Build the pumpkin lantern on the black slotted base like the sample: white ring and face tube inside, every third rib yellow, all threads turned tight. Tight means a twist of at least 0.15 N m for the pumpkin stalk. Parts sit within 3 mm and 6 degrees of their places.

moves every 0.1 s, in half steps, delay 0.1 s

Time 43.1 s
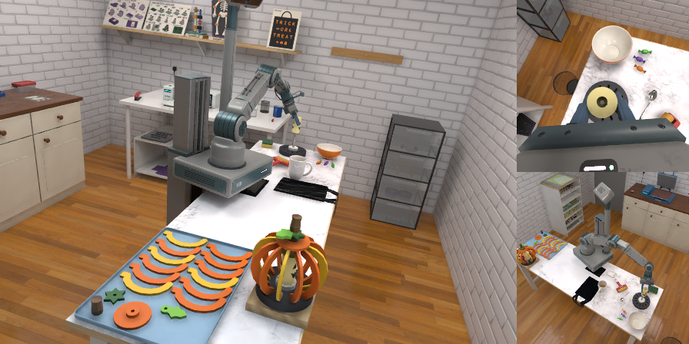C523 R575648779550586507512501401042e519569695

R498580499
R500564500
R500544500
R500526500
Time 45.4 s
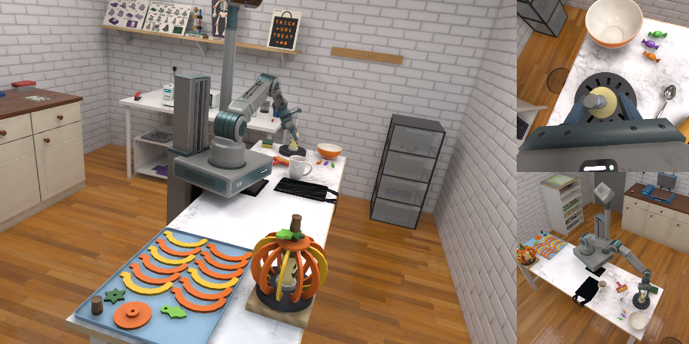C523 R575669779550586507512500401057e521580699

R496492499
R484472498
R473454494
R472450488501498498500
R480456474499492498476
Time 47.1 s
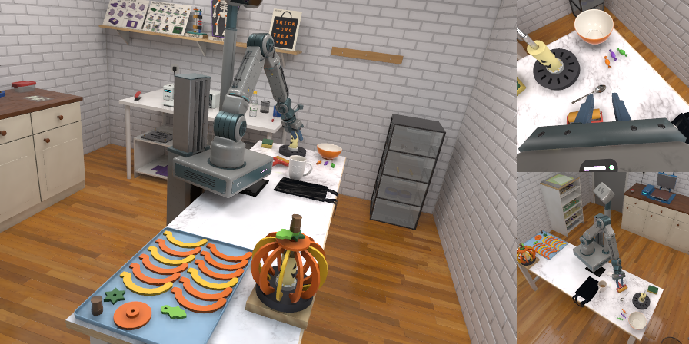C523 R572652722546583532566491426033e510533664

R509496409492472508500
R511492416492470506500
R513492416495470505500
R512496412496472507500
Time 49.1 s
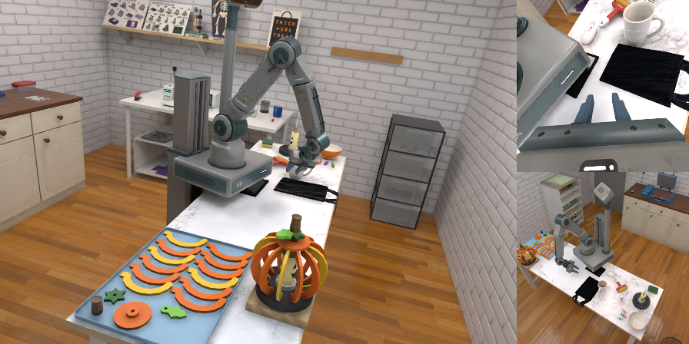C523 R552656616471577558596518523033e528533585

R432520408503482503500
R430518410503482505500
R429518412501480504500
R429518412501480502500
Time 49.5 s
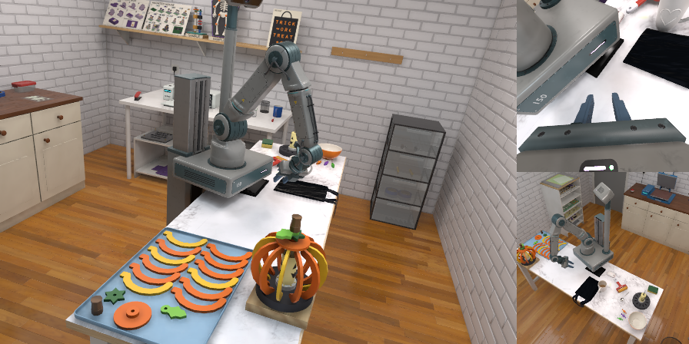C523 R537660596462574556591519537033e526536576

R429518412503480503500
R429518412503480503500e484522454
R432518410504482501500e482522453
R430518410504482499500e483524456
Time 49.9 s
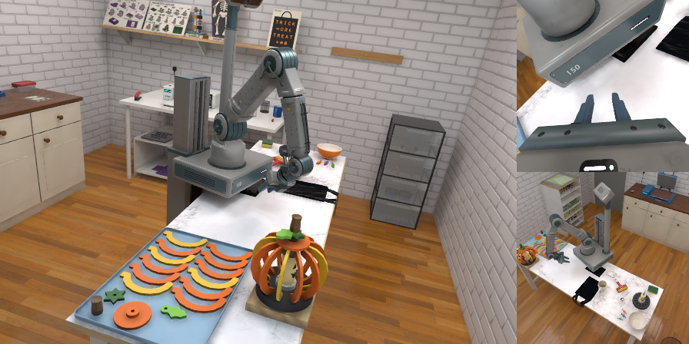C523 R522663577453571552584519550033e523540566

R430518410504482499500e483526458
R432516410504482499500e480526459
R432516410504482499500e480528461
R430516410504482499500e478528461
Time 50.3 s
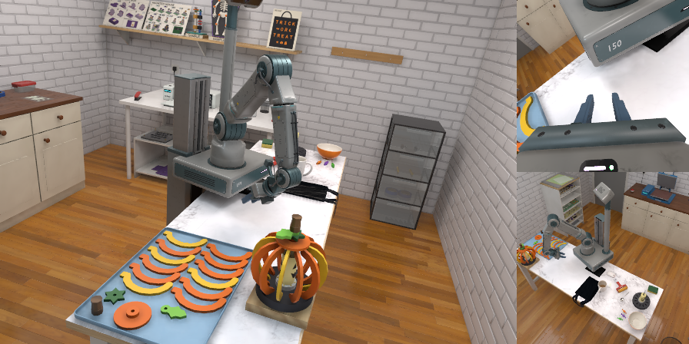C523 R507667558447569550578516561033e518545557

R429514412504482499500
R429510412504482499500
R430508410504480499500
R430506410505480497500
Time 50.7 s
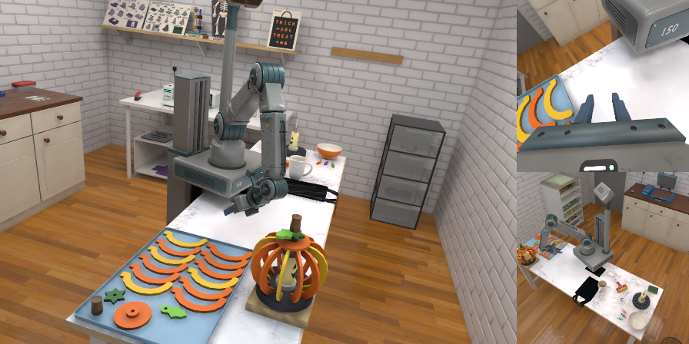C523 R492670538442567546569512571033e513551548

R429504412504482499500
R429500412504482499500
R429500412504480499500
R427500411504480499500
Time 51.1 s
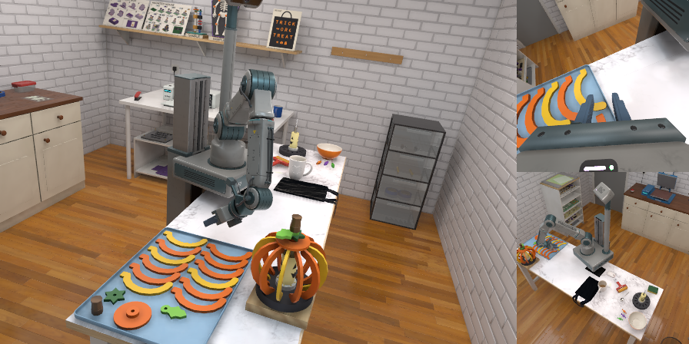C523 R477670519437566541559507580033e507557541

R427504411504480501500e465534469
R429512412504480501500
R431522412504482499500
R433528413504482499500
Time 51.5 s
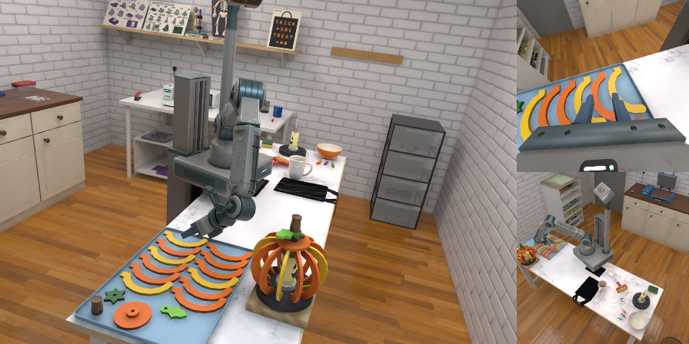C523 R461672500431565534547503588033e499564535

R435532415502482499500
R444534426501484498500
R456534442500486500500
R475534464500490500500
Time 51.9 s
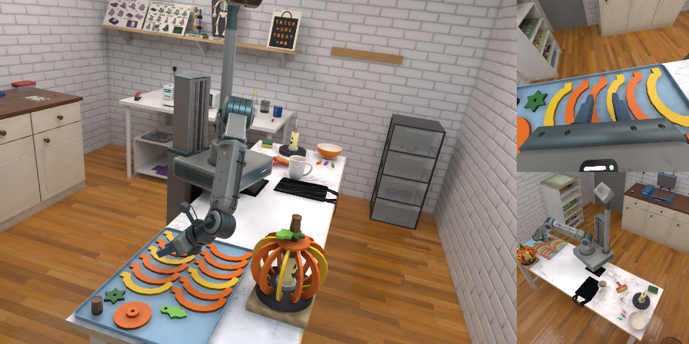C523 R447678482429564528536500593033e492577528

R492534485
R501522498
R502508501
hold
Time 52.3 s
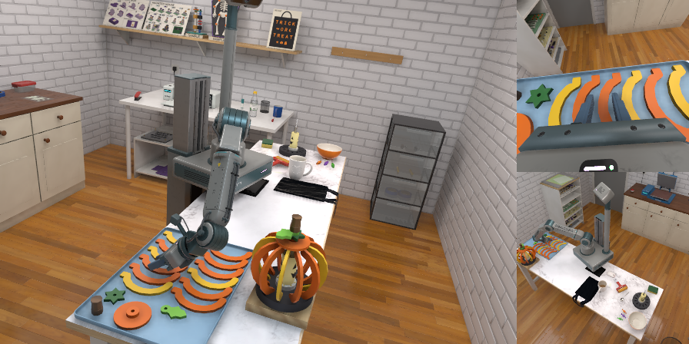C523 R443685477427564525532499595033e491585525

hold
hold
R501502498
R502506499500502500500
R502510499
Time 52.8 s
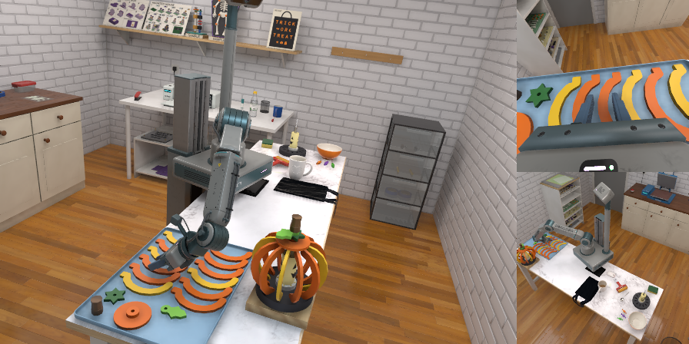C523 R444685477427564525532500595033e491585525

R502510499500502500500
R501510498
R501510498500502500500
R500510500
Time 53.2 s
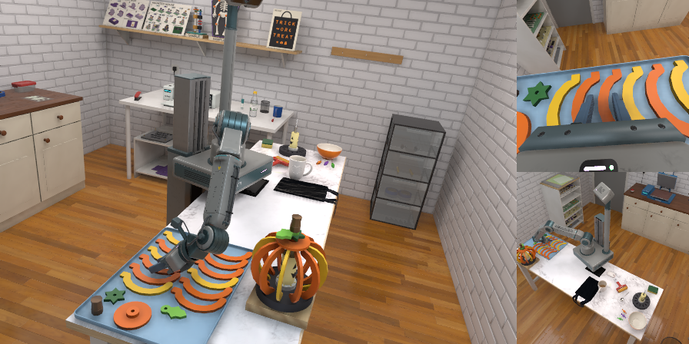C523 R444687477428564526533500594033e491587524

R500510500
R500510500
R500500500
hold
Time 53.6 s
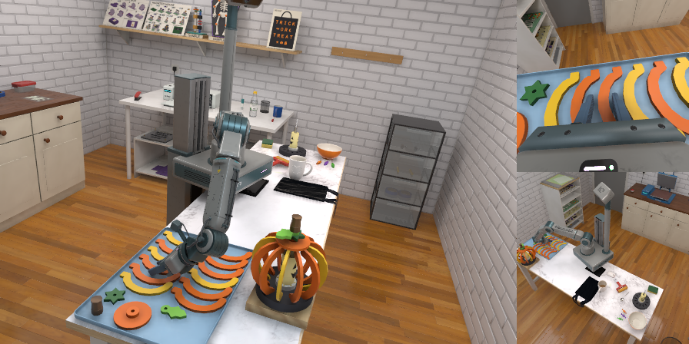C523 R444689477428564526534500594033e491589524

hold
hold
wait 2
R500500500500500500467
hold
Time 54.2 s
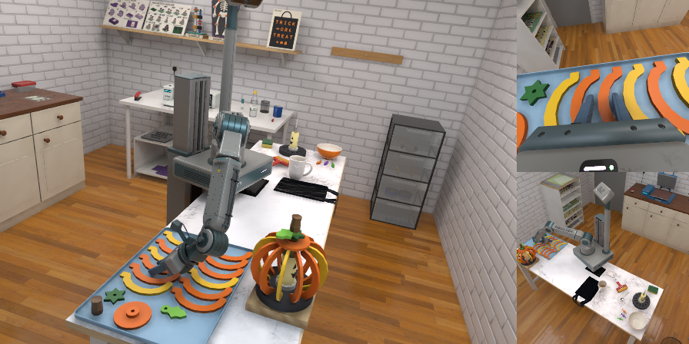C523 R444689477428564526534500594033e491589524

hold
hold
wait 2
R501476502
R505450504501498498500
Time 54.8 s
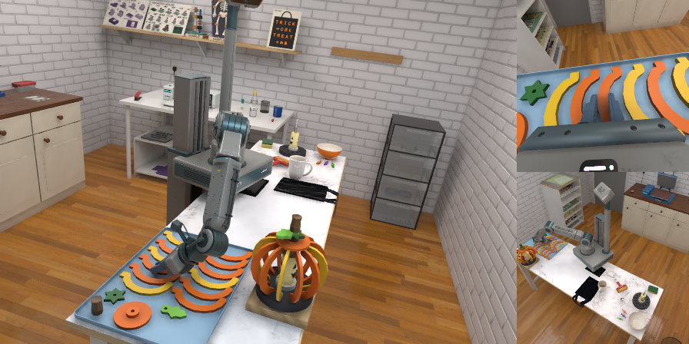C523 R444689477428564526534500594019e491589524

R521436512506492493500
R541438524513488489500
R552446529518482486500
R556454530524478482500
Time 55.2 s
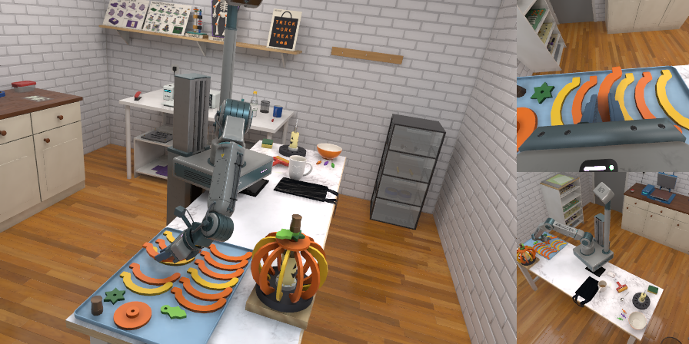C523 R449677479429566525529494596019e492576528

R556460530524476480500
R556462530524478480500
R558464531524478482500
R558464531524476482500
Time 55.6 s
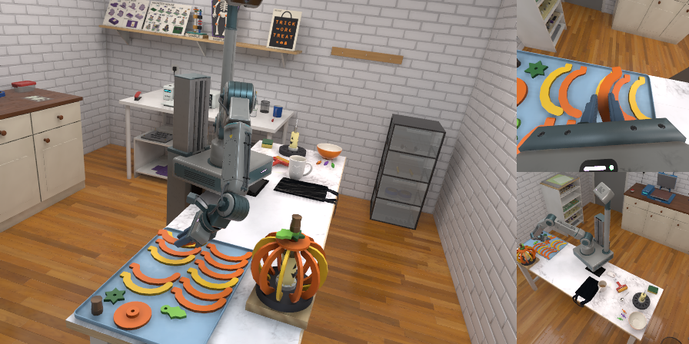C523 R461667486434571525510475596019e493564534

R558464531524476480500
R557464533524478480500
R557464533524478480500
R557464533524476480500
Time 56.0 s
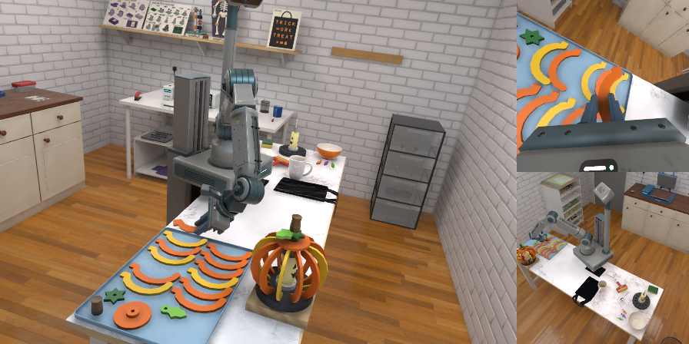C523 R473660493440575527488458590019e493555540

R557464533524476480500
R557464533524476482500e493476519
R557464533524478482500
R555464532524478480500
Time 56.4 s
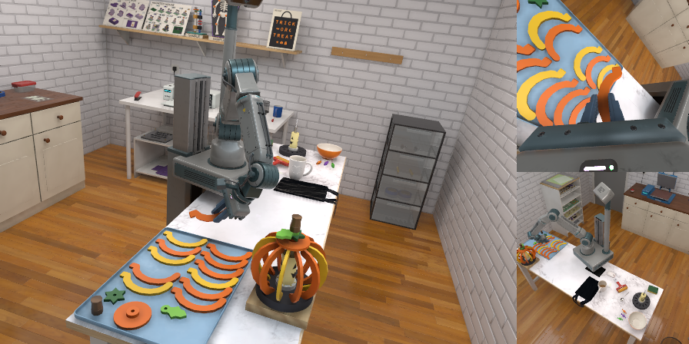C523 R486652500446578531465446577019e492549545

R557464533524476480500
R557464533524476480500
R557462533524478480500
R557462533524478482500
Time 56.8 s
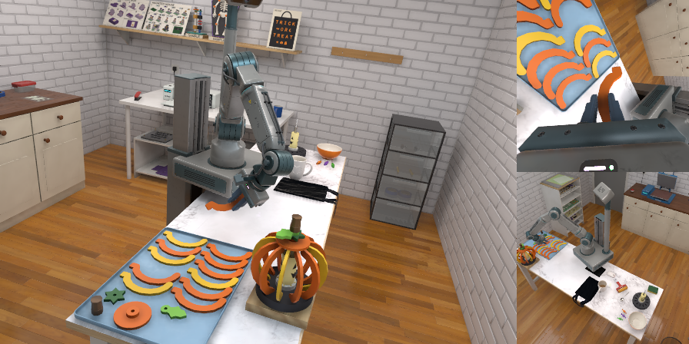C523 R498644507452580536445440558019e492544549

R559462535524478482500
R561460536521478483500
R553466532516486488500
R541474524508494494500
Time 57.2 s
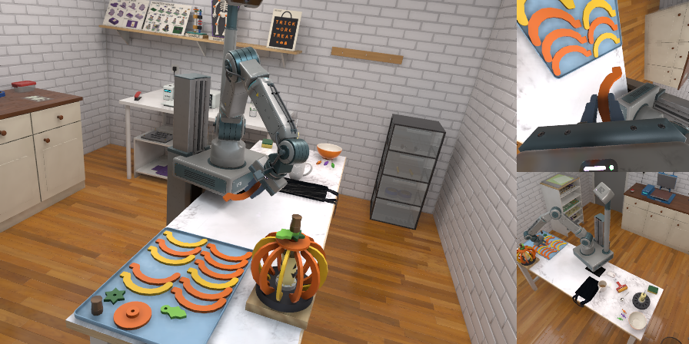C523 R511635515456579542429441537019e493542552

R524484511503498497500
hold
R500500500
hold
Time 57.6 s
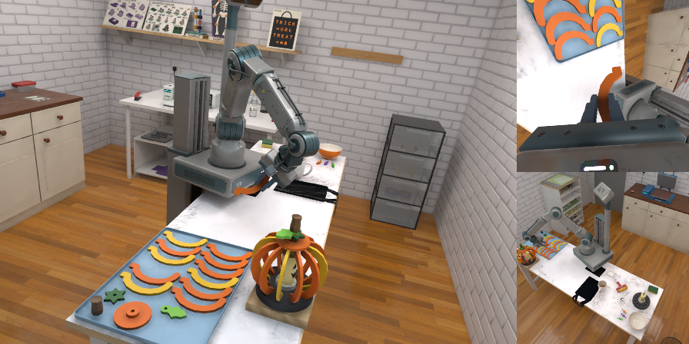C523 R517631518457579543426442533019e495541553

hold
hold
B498500502
B493500509
B486500519
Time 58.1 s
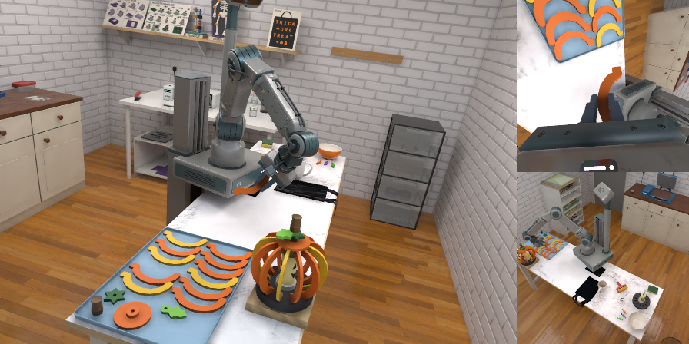C523 R516632518457579543426442533019e495541553

B479499531
B472499540
R501500502500498500500 B465498548
B459498554
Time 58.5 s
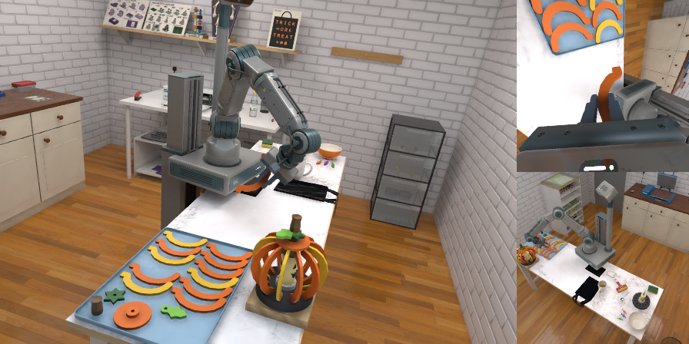C523 R518632526453579540423442526019e493541559

B454497562
B450497567
B446496572
B443496576
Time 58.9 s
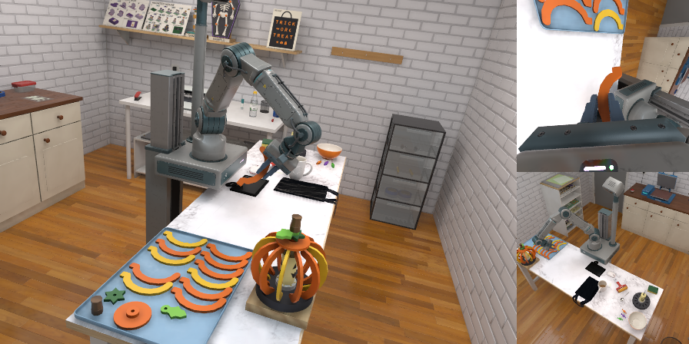C523 R518632545447579530420442511019e487541573

B441496579
B440495579
R500500500 B440495580
B441495579
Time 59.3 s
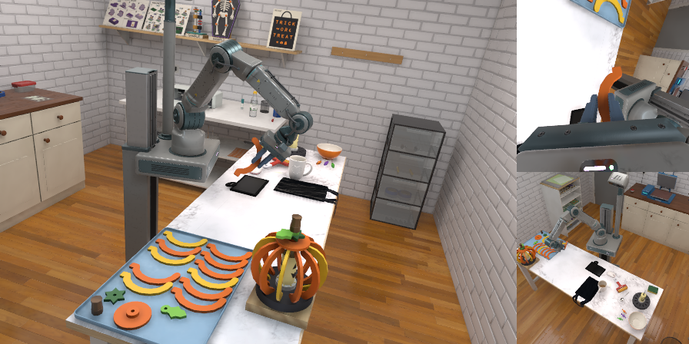C523 R512632569441579517419442492019e476541589

B443496575
B446496571
B450496567
B454497562
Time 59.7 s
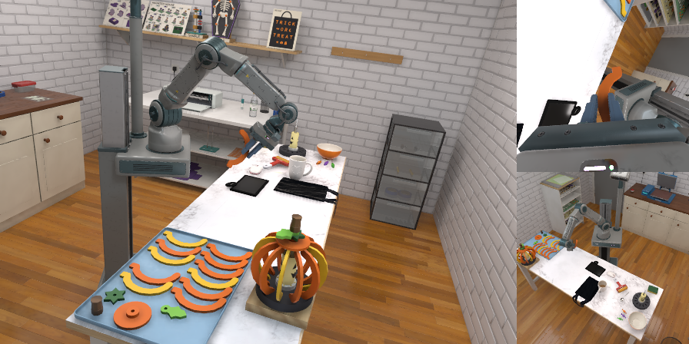C523 R501632591439579503423442473019e461541601

B459497554
R501500498 B464498546
B470498538
R501500498 B477498529
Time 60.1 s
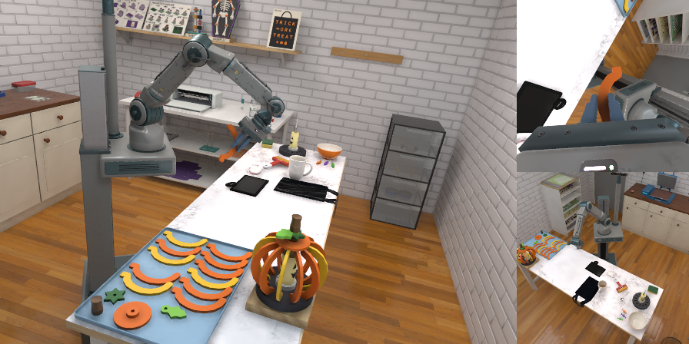C523 R490632605439579492429442460019e449541609

B485499520
B492499510
R502500499 B500499504
B508499507
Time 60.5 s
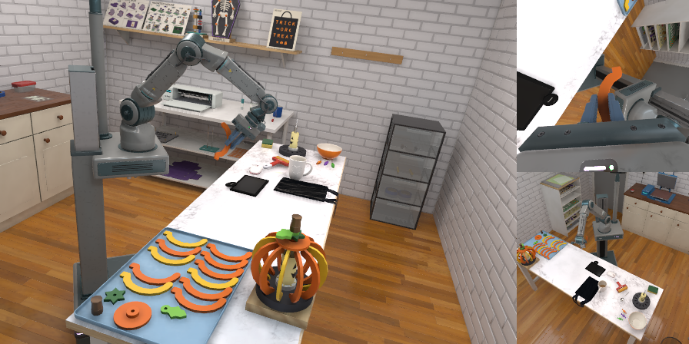C523 R484632608440579488432442456019e444541610

B517499514
B526500524
B534500532
B541501538
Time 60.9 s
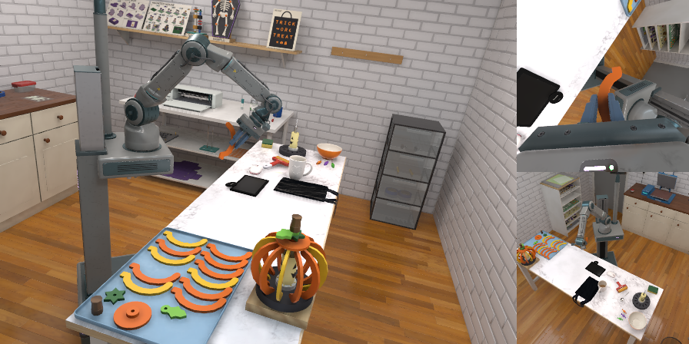C523 R491632613440579487432442455019e450541614

R501500502 B548502541
B555502546
B560503547
B564504550
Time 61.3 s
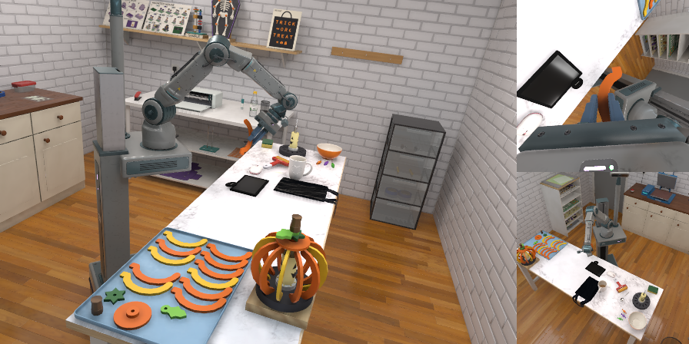C523 R510632634442579481437442448019e469541631

R499500502 B567504552
B569504550
B570505550
B571505551
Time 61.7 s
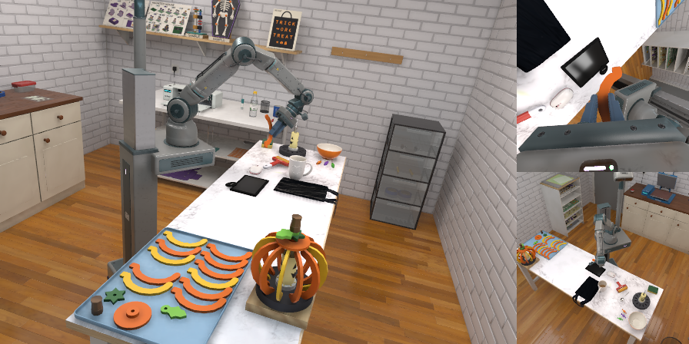C523 R534632668445579473445442440019e494541658

B570505548
B567504544
B563504541
B559504538
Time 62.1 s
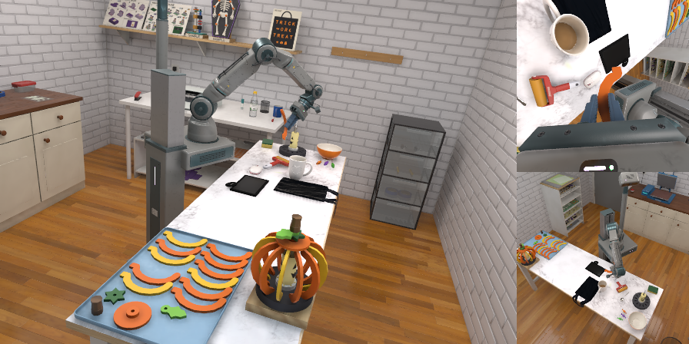C523 R553632706450579465455441432019e515541691

B554503534
B547503528
B540502524
B532502520
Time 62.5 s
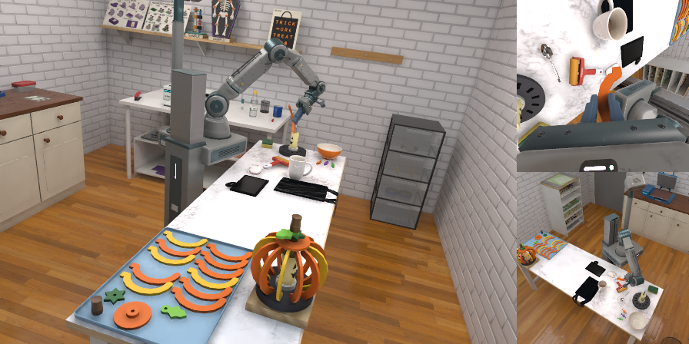C523 R564632737454579459463441428019e528541718

R499500498 B524502513
R499500496 B516501508
B507501502
R501498498500502500500
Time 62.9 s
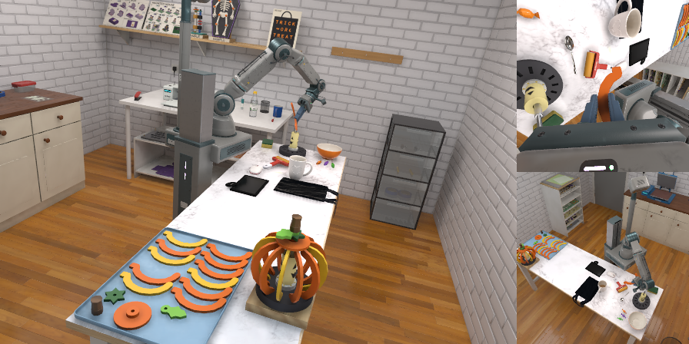C523 R569632752456579457467441426019e533541731

hold
hold
hold
hold
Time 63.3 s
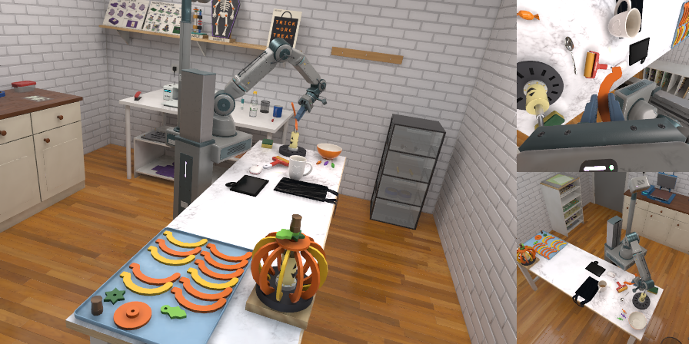C523 R569632751456579458466441426019e534541730

hold
hold
hold
hold
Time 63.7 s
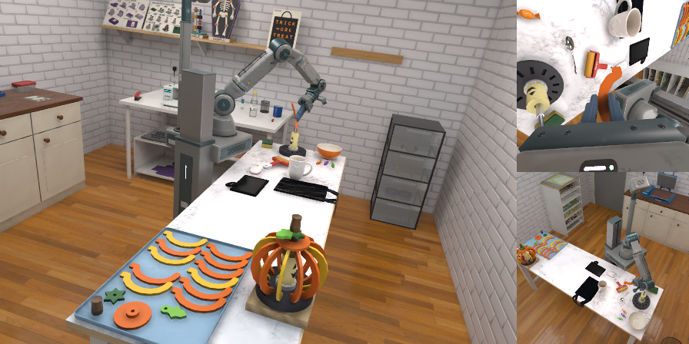C523 R569632752456579457466441426019e534541731

R481502522503496503500 B500500500
R463506544507492506500
R451510563514484510500
R449514571521480514500
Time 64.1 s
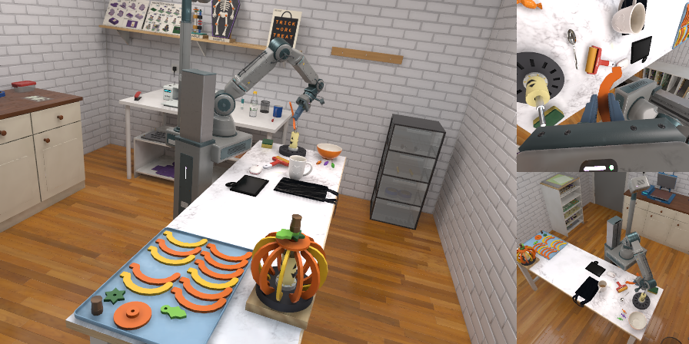C523 R565632756456579458470443424019e533540732

R456522575522476517500
R461526578522476519500
R469532581524476519500
R477536581524476517500
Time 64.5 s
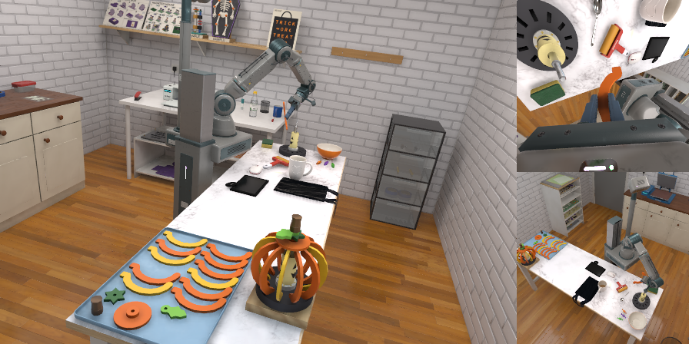C523 R555636772453580462490453412019e535543737

R488540580524476517500
R496542580524476517500
R510544576522476517500
R524544571523476515500
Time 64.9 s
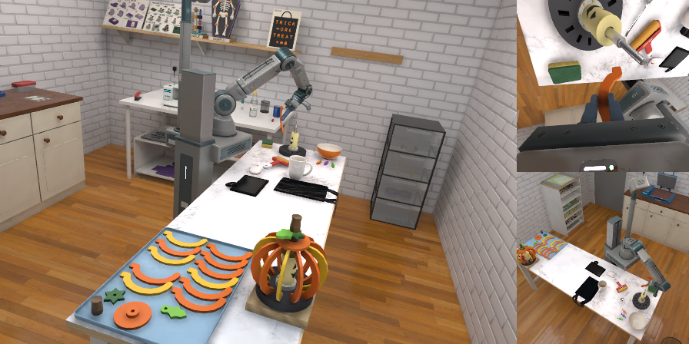C523 R552645790448579467513469406019e542554744

R541546559524476517500
R553546546522476517500
R555546526518482511500
R545544511512488508500
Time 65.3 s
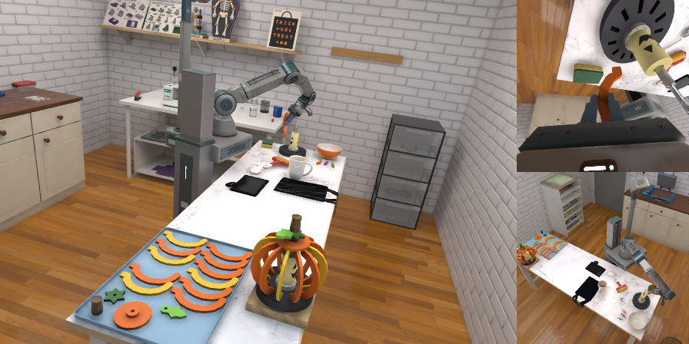C523 R560655803444577470533488406019e551572752

R525538492
R505532483502498501500
R496516486
hold
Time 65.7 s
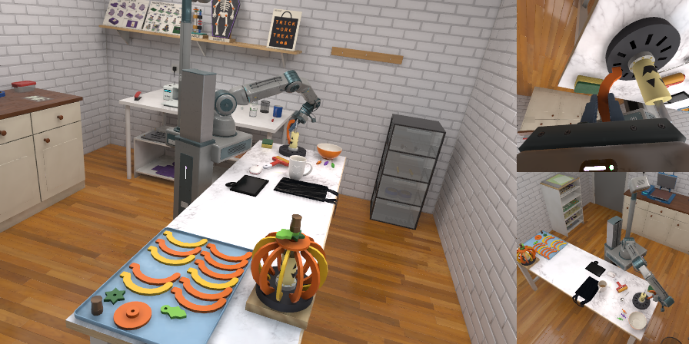C523 R565663803442577472538495408019e554581753

R500500500
hold
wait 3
R501500498
R501504496
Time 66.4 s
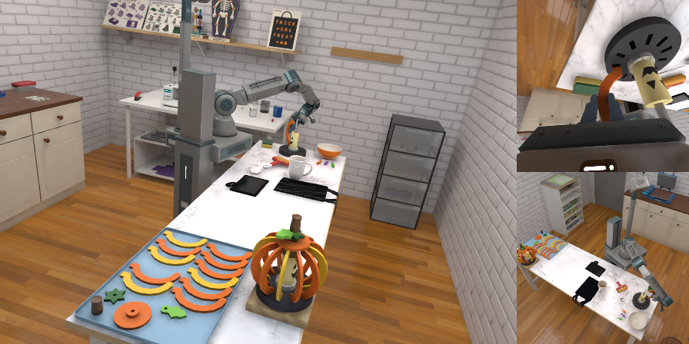C523 R565664802443577472538495408019e554580753

R501508496
R501510498498500499500
R500510500
R499510502
